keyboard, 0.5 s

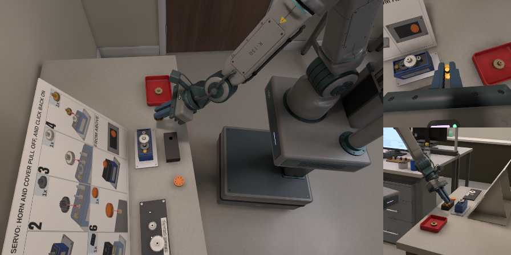R -45 608 391, -71 70 6, 8 0 100, 9. Camera 688, 8 87 49, 100 -9 0

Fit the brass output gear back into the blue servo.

> a35 r20 s52 e2 x8
